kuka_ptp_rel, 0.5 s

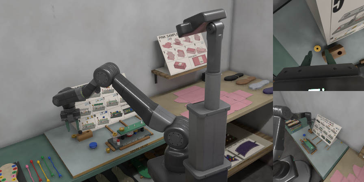R joints -44 61 49 0 70 56, 590 419 879, -1 -1 -100, -21 -98 1, 44. Torso joints 440. Base. Camera -876 551 1699, 86 -33 -39, -38 -92 -7

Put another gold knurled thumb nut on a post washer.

PTP_REL {A1 -0.10, A2 1.18, A3 -0.75, A4 0.11, A5 -0.54, A6 -0.49}
